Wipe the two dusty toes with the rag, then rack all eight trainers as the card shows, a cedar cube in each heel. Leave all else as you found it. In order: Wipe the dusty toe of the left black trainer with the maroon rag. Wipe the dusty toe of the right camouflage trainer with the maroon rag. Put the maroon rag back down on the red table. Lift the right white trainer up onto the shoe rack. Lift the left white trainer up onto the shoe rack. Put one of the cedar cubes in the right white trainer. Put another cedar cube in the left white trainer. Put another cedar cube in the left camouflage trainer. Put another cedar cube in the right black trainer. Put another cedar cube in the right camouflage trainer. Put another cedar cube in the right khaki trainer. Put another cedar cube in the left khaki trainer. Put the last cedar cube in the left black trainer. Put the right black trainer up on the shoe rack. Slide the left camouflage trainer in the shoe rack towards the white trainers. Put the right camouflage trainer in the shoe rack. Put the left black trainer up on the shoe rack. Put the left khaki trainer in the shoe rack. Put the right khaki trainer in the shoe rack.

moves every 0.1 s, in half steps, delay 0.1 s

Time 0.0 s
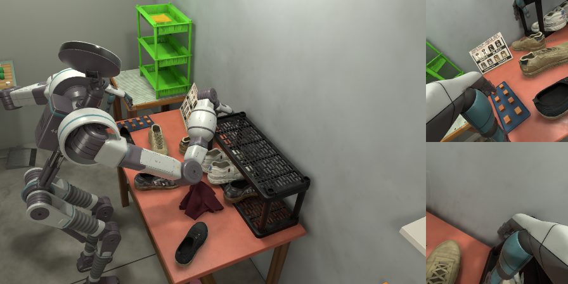C537 R531799690500600500591500541119t521486652i530630654m506630655e487794577 L374812734500600499409500460119t521513652i530370654m506370654e244773686

hold
E491501
E467505
E433509
E398514
E374517
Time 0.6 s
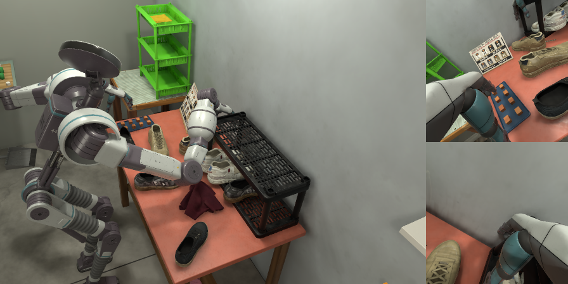C537 R531799690500600500591500541119t521486652i530630654m506630655e487794577 L374812734500600499409500460119t521513652i530370654m506370654e244773686

E364518
E372517
E395514
E431510
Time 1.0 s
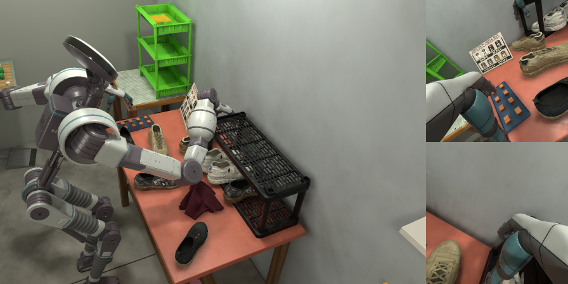C537 R531799690500600500591500541119t521486652i530630654m506630655e487794577 L374812734500600499409500460119t521513652i530370654m506370654e244773686

hold
hold
hold
hold
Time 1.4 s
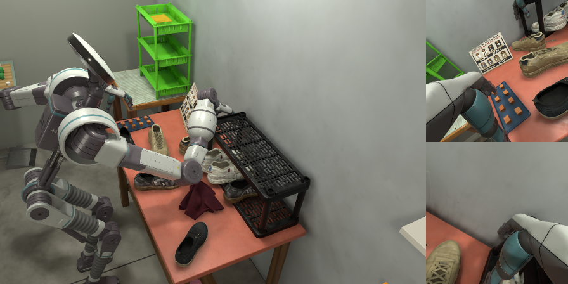C537 R531799690500600500591500541119t521486652i530630654m506630655e487794577 L374812734500600499409500460119t521513652i530370654m506370654e244773686

hold
hold
R478482498501496498500t500501500i500499500m500499500e517480485
R454460497502492497500t500504501i500496501m500496500e538454470
R439432499503488495500i500495501m500495500e542440475
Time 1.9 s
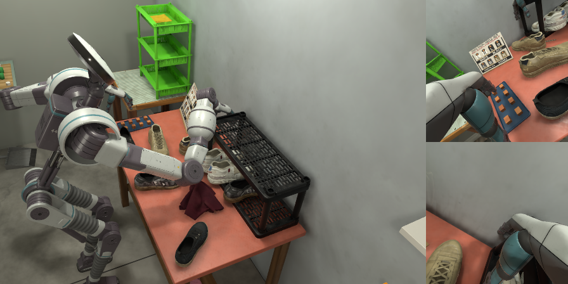C537 R528797690501600500591499542119t521487652i530629654m506630654e488793576 L374812734500600499409500460119t521513652i530370654m506370654e244773686

R435416501503484495500t500506501i500494501m500495500e530450493
R439400495504482493500t500503501i500497500m501500500e522460500
R447398478504480493500t500512502i500494501m500497500e520466491
R463404450504478493500t500501500i500500499m500499500e521474463
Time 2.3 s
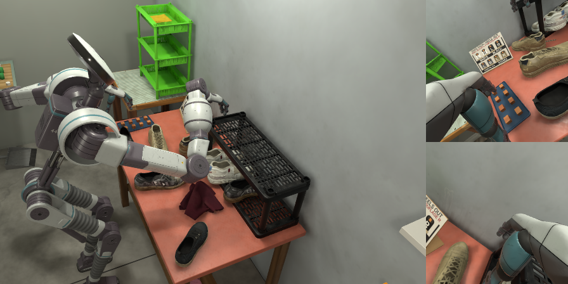C537 R518783690505600503586494550111t522493653i530622655m506625654e495783572 L374812734500600499409500460119t521513652i530370654m506370654e244773686

R477416421506478494500t500504501i500497501e522482436
R491436399506480494500t500512501i500491501m500495500e518494407
R499452386506480494500t500497499i500501500m500498500e512500392
R507468381505484496500i500504499e506506383
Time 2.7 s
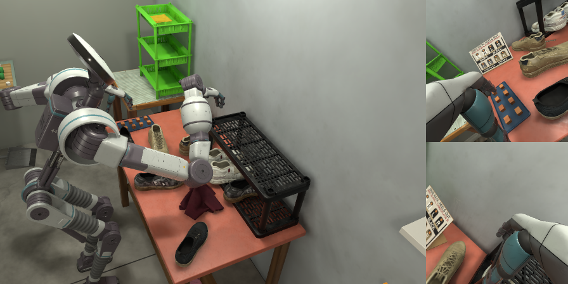C537 R512764673511599509576485563096t522502655i530616656m506622654e499780561 L374812734500600499409500460119t521513652i530370654m506370654e244773686

R511480379502488497500e499508379
R513486378501492498500t500496499
R516492378
R518498379
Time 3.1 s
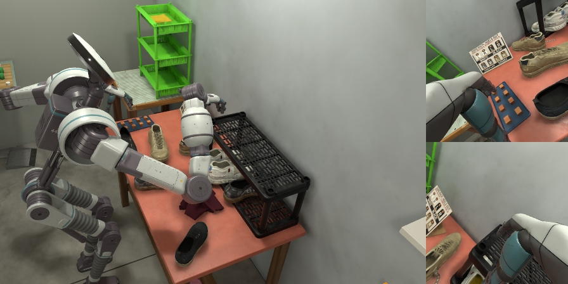C537 R513760652513598513571482568107t521494653i530622655m506622654e499781537 L374812734500600499409500460119t521513652i530370654m506370654e244773686

R518504379
R518508379
R518510379
R520512380
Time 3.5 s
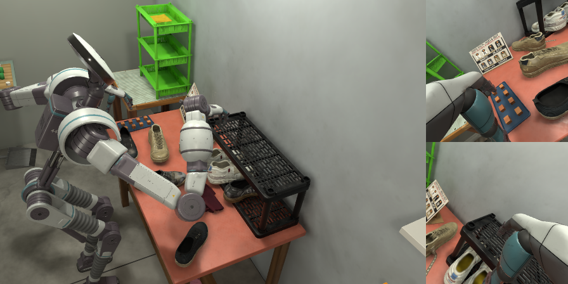C537 R517761625513598513570482569108t521494653i530622655m506622654e493782512 L374812734500600499409500460119t521513652i530370654m506370654e244773686

R518516381e441498377
R520520382e431498381
R519524384
R518524386
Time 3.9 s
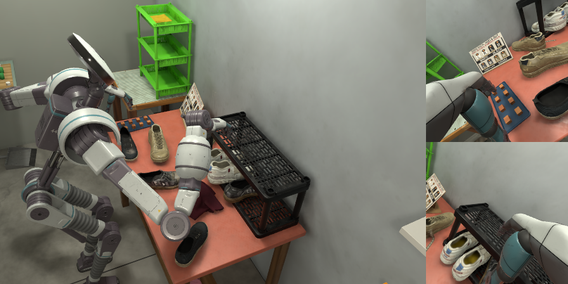C537 R520764603513598512570482569108t521494653i530622655m506622654e481782487 L374812734500600499409500460119t521513652i530370654m506370654e244773686

R518524390
R516524401
R514524414e425470417
R513524420e432500447
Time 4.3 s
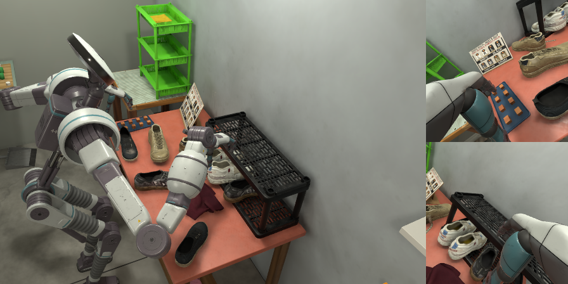C537 R524769579513598512570482569108t521494653i530622655m506622654e464775463 L374812734500600499409500460119t521513652i530370654m506370654e244773686

R514524419e435552480
R514528411e436588504
R513536404499502502500e431584504
R514540395e424562492
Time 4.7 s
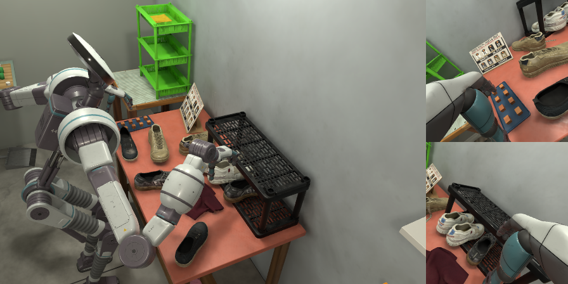C537 R527774562513598513570482569108t521494653i530622655m506622654e449783456 L374812734500600499409500460119t521513652i530370654m506370654e244773686

R514542393e422548488
R513548390
R512552392
R512554392
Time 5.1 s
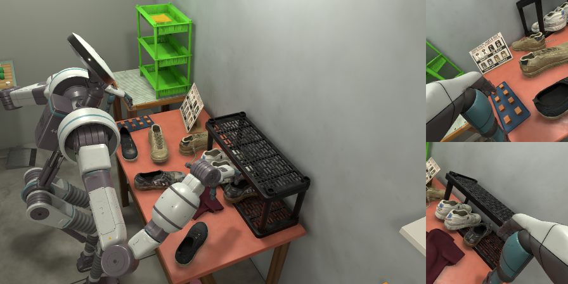C537 R529781543513598513570482569108t521494653i530622655m506622654e433795455 L374812734500600499409500460119t521513652i530370654m506370654e244773686

R510550395
R508544398
R506530409e463520502
R505512429
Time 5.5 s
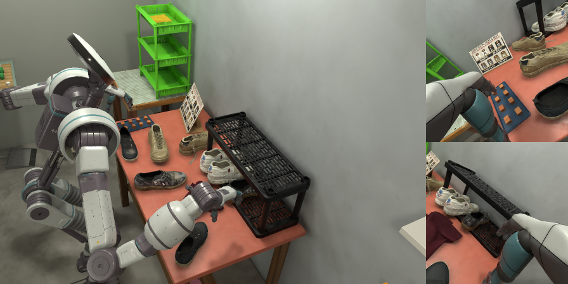C537 R531792519513598513570482569108t521494653i530622655m506622654e420801455 L374812734500600499409500460119t521513652i530370654m506370654e244773686

R505500456
R503496481
R500500496500500500500
hold
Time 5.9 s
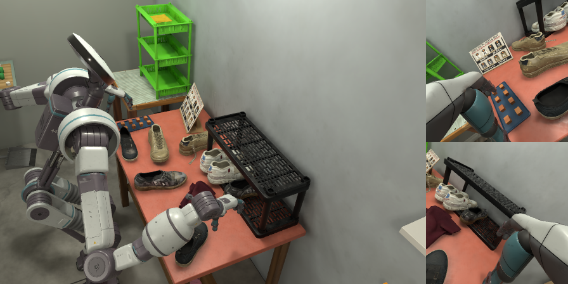C537 R532793510512598512571483569108t521494653i530622655m506622654e418803455 L374812734500600499409500460119t521513652i530370654m506370654e244773686

hold
B500499500
B499496500
B498492501
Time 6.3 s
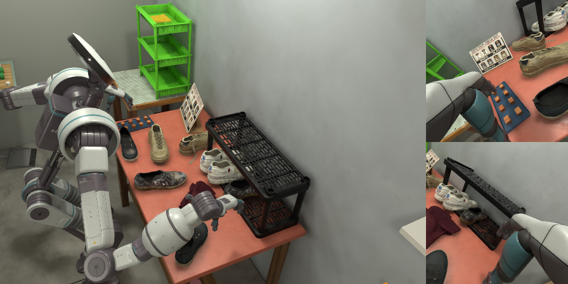C537 R532793510513598512570482569108t521494653i530622655m506622654e418803455 L374812734500600499409500460119t521513652i530370654m506370654e244773686

R501500498 B497487502
B495482503
B494478503
B493474503
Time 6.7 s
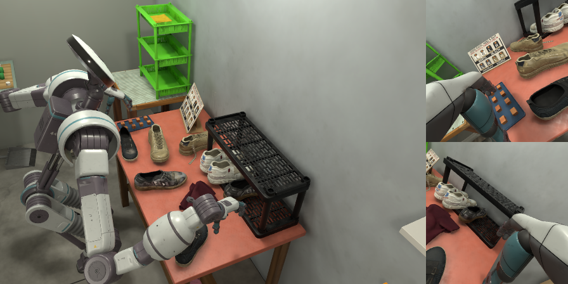C537 R533792506512598512570482569108t521494653i530622655m506622654e419803450 L374812728500600499409500459119t521513652i530370654m506370654e244773681

B493471503
B492467504
B492465505
B491462505
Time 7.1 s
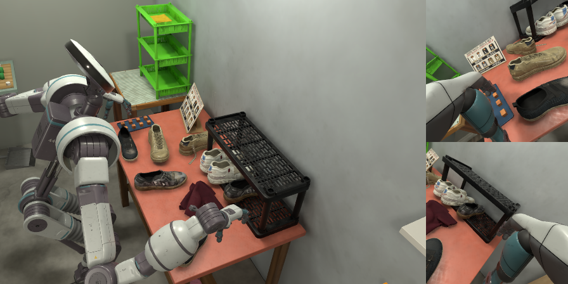C537 R536792495512598512569482570108t521494653i530622655m506622654e423803439 L375812716500600499409500458119t521513652i530370654m506370654e245773668

B490461505
B490460505
B490460505
B490460505
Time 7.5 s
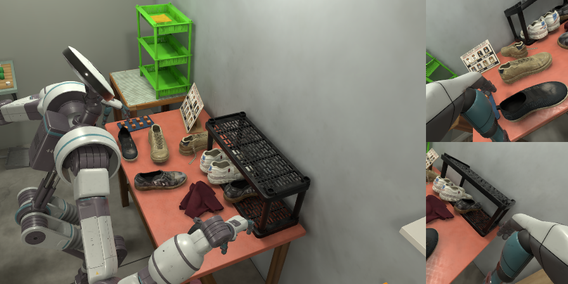C537 R540792481512598513568482571108t521494653i530622655m506622654e428803424 L376812700500600499410500457119t521513652i530370654m506370654e247773650

B490461505
B491462505
B491464505
B492467504
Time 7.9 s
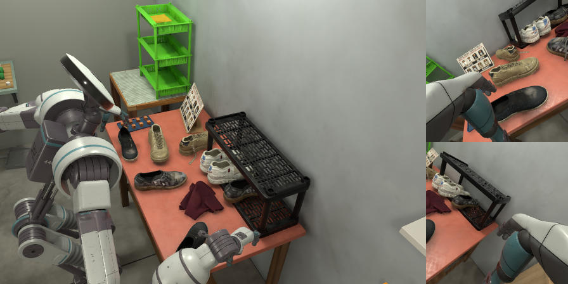C537 R545793468512598513567482572108t521494653i530622655m506622654e433803409 L377812684500600499410500456119t521513652i530370654m506370654e249773633

B492470504
B493473503
B494476503
B495481502
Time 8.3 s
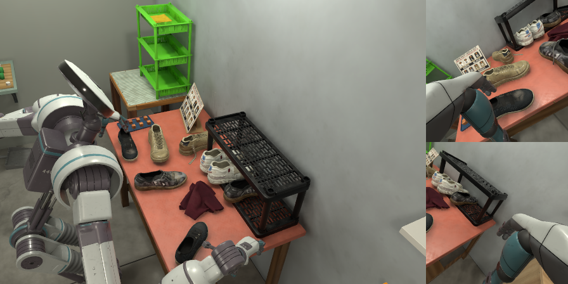C537 R548793458512598513567482572108t521494653i530622655m506622654e437803397 L378812672500600500411500455119t521513652i530370654m506370654e251773618

B496485502
B498490501
B499495501
hold
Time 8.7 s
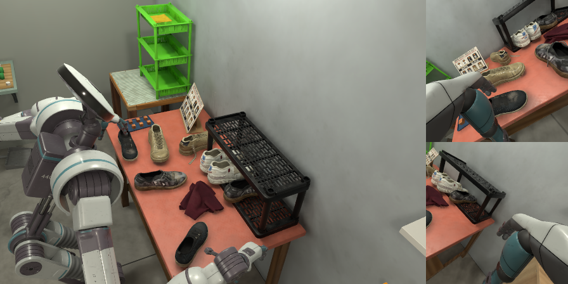C537 R550793453512598513566482573108t521494653i530622655m506622654e440803391 L379812666500600500411500454119t521513652i530370654m506370654e252773611

hold
hold
hold
hold
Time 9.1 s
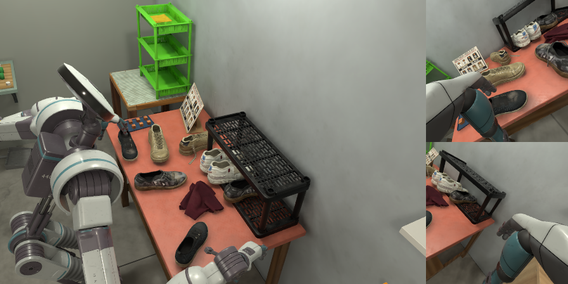C537 R550792453512598513566482573108t521494653i530622655m506622654e440803391 L379812667500600499411500454119t521513652i530370654m506370654e252773611

hold
R500490500e498488496 L499492502e506516495
R500478500e499472492 L500480503e511520491
R500462500e498456489 L502466501e509504494
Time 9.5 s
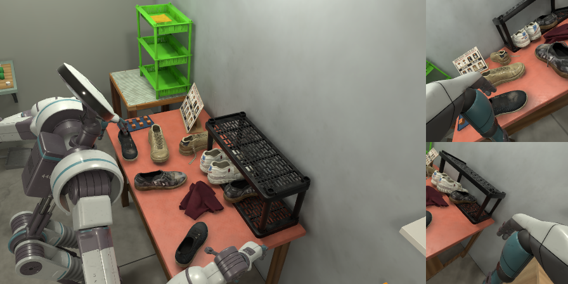C537 R550791453512598513566482573108t521494653i530622655m506622654e440802391 L379811667500600499411500454119t521513652i530370654m506370654e253774611

R500454500501500498500e497448490 L501456498500500500500e504480501
R502444501e500444490 L501446498501500498500e502470504
R502442501e503444492 L500442500e503468507
R500448500e502448494 L500448500e503470507
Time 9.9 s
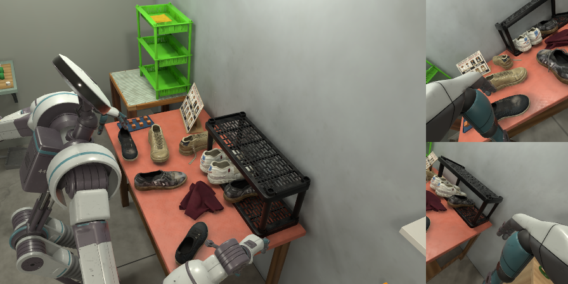C537 R550781453513598514566481573108t521494653i530622655m506622654e440792388 L379801667501600500411501454119t521513652i530370654m506370654e254772610

R500452500e500452497 L502452501e503470507
R500454500e498454499 L502454501e504470505
R500450500501500498500e498450499 L502452501e502468504
R500452500e497450498 L500454500500500500500e502468504
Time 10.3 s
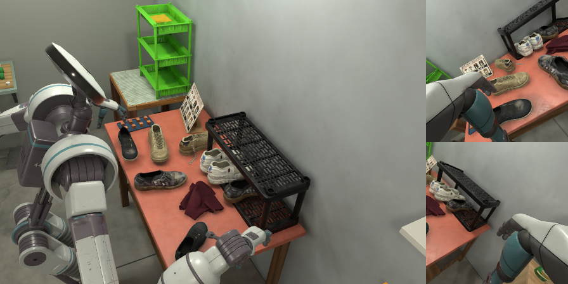C537 R550770453513598514566481573108t521494653i530622655m506622654e440782388 L380791667501600500411501454119t521513652i530370654m506370654e255766611

R500454500e497450498 L500454500e502470504
R500452500e498450499 L500452500e502470504
R500450500e498448499 L500450500e501470506
R500452500e497448498 L500454500500500500500e501472506
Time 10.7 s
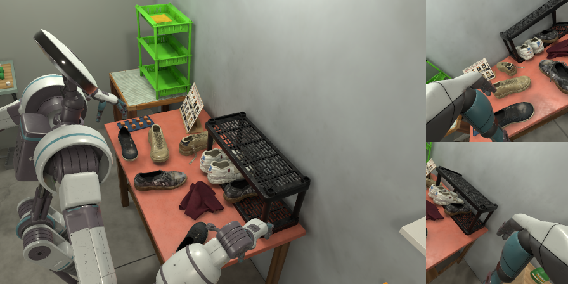C537 R550760453514598514566480573108t521494653i530622655m506622654e440771387 L380781667502600501411502454119t521513652i530370654m506370654e255759612

R500456500e495450496 L500458500e501476506
R498458499e495450496 L497456500e503478510
R498466499e494452495 L498462499e503480510
R498480499499500502500e492458497 L498474499499500502500e503486510
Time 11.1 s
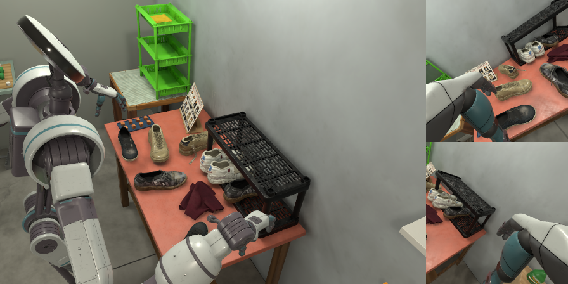C537 R550752453513598514566480573108t521494653i530622655m506622654e439761387 L380773667502600500411502454119t521513652i530370654m506370654e256754614

R499496502498500503500e494470495 L498490499498500503500e503492507
R499510502e495484496 L497502498e502498504
hold
R501496498
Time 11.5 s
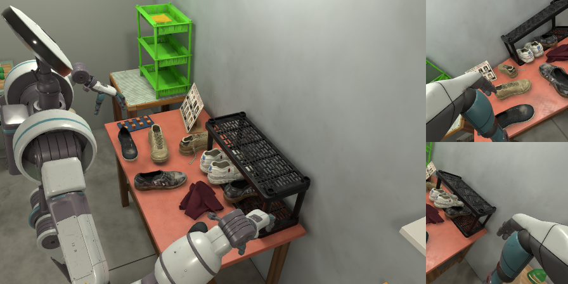C537 R550751453511598513566483573108t521494653i530622655m506622654e438754386 L379771666500600499411499454119t521513652i530370654m506370654e256752615

hold
hold
L522506486t500498501i500502501m500503500
L547516472500502500500t500494501i500506501m500506500
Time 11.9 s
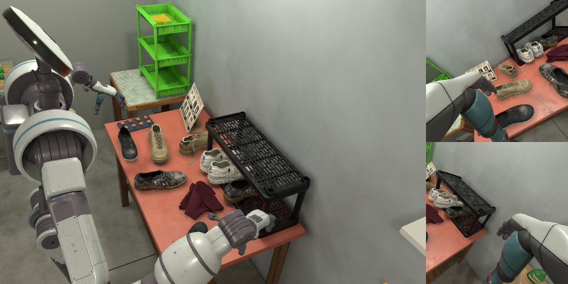C537 R550751453512598513566482573108t521494653i530622655m506622654e437754386 L379770666500600499411500454119t521514652i530370654m506370654e256752615

L570524457t500491501i500509501m500509500
L585528448500504500500t500490501i500510500m500511500
L594530442500506500500t500489500i500510500m500511500
L595530440501506498500t500489500i500510500m500511500
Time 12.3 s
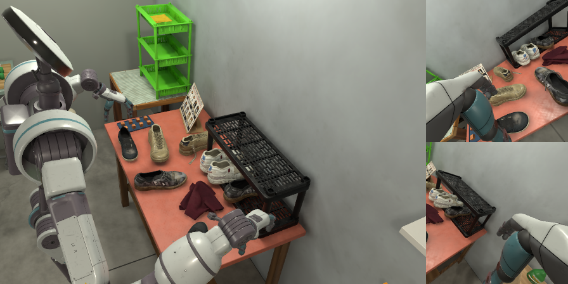C537 R550751453512598513566482573108t521494653i530622655m506622654e437754386 L394776657499600499410499456101t522503653i530382655m506381654e262754622

L597528442501504498500t500489500i500510500m500511500
L597528442500504497500t500499500i500501500m500501500e582534547
L597526442500506497500t500487500i500508500m500504500e591542538
L595528440500506497500t499500500i500501500m500501500e596548528
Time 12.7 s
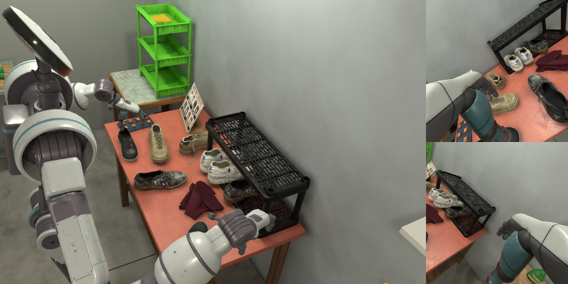C537 R550750453512598513566482573108t521494653i530622655m506622654e438754386 L413782645499600500409499459083t522494653i530390655m506390654e277758634

L596528439498506499500t500497500i500504500m500505500e603556518
L598528440498506499500t500495500i500504500e608562504
L598526440500506497500t501475497i500516499m500508499e609562493
L595526440500506497500t500499500i500501500m500502500e606558483
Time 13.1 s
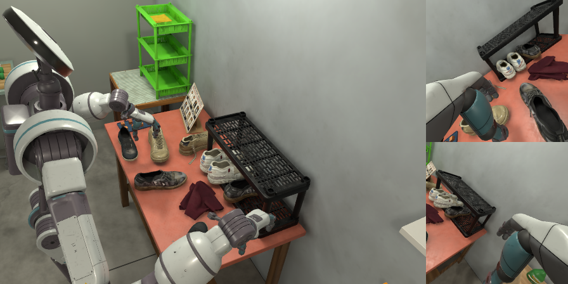C537 R550750453512598513566482573108t521494653i530622655m506622654e438754386 L433788632499600500407499463071t521487654i530396655m506394654e298769639

L593528439500506500500e604556476
L595528440501506498500e603550471
L593530439500508497500e599546465
L593532439498506499500e596542463
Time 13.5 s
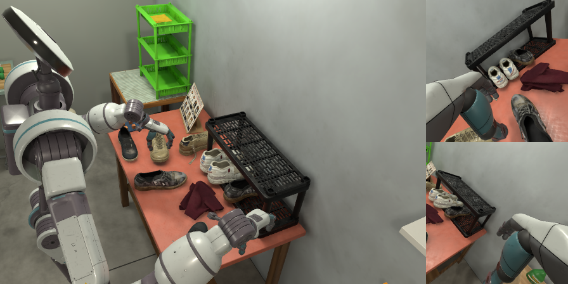C537 R550750453512598513566482573108t521494653i530622655m506622654e438754386 L452794620499600500406500467070t521487654i530396655m506396654e321781634

L593530439498506499500
L593530439501506498500
L591534440501506498500
L591536440500506497500
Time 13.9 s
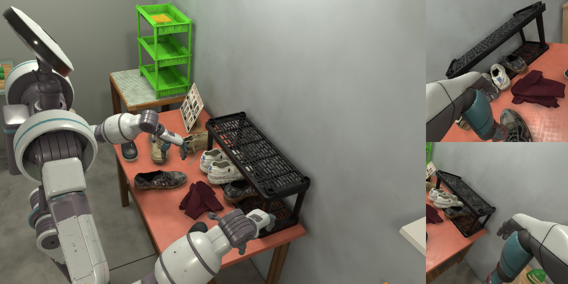C537 R550750453512598513566482573108t521494653i530622655m506622654e438754386 L471800607499600500404499471071t521488654i530396655m506396654e341788627

L591538440498506499500
L589542438
L586544439500504497500
L583550439500504497500
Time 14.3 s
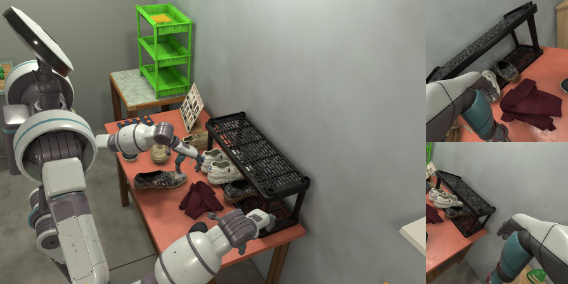C537 R550750453512598513566482573108t521494653i530622655m506622654e438754386 L487807596499600500403499474071t521488654i530396655m506396654e358792617

L575554448501504498500
L563558454501504498500
L541556470500504497500
L522548484
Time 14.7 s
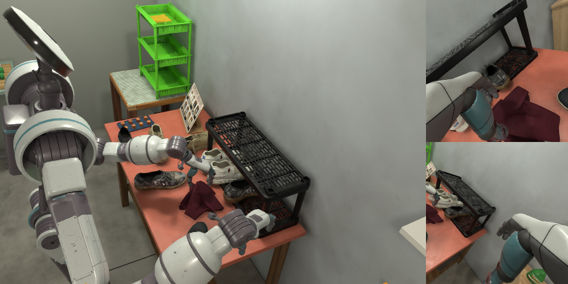C537 R550750453512598513566482573108t521494653i530622655m506622654e438754386 L503817585499600501403499477071t521488654i530396655m506396654e371793608

L507528497
L500510500
hold
hold
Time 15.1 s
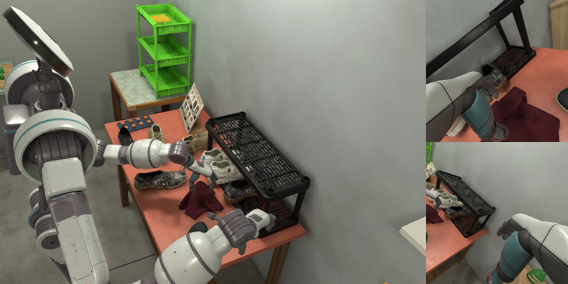C537 R550750453512598513566482573108t521494653i530622655m506622654e438754386 L506823583500600500402500478071t521488654i530396655m506396654e372794606

hold
hold
L498520499
L498542499
L498562496
